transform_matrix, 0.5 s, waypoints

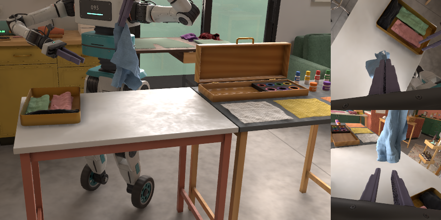R 386 87 206, -16 93 -34, 99 17 0, 27. L 379 318 397, 23 -23 -95, -15 -97 20, 2. Base. Camera 1747 1252 618, -83 -43 -35, -47 88 3
right matrix: -0.054 0.986 -0.158 0.386 0.337 0.167 0.927 0.087 0.940 -0.003 -0.341 0.206; gripper: 0.027
left matrix: 0.962 -0.153 0.227 0.379 -0.099 -0.968 -0.231 0.318 0.255 0.200 -0.946 0.397; gripper: 0.002
base: 0.000 0.000 0.000

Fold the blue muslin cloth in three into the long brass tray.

right matrix: -0.069 0.971 -0.231 0.394 0.294 0.241 0.925 0.113 0.953 -0.004 -0.302 0.216; gripper: 0.024
left matrix: 0.950 -0.217 0.225 0.375 -0.151 -0.949 -0.278 0.313 0.274 0.230 -0.934 0.397; gripper: 0.001
